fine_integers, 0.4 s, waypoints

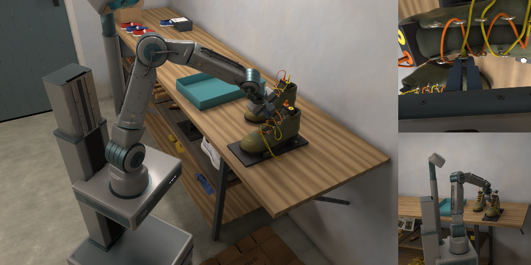R 449 431 139, 31 48 -82, -45 -68 -58, 5. Base. Camera 645 -578 820, -35 70 -62, 88 48 4
44928,43130,13883,-24375,7263,-2214,519,0,0,0

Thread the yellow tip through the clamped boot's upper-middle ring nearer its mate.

44065,43633,13888,-24513,7188,-2156,31,2,0,-3
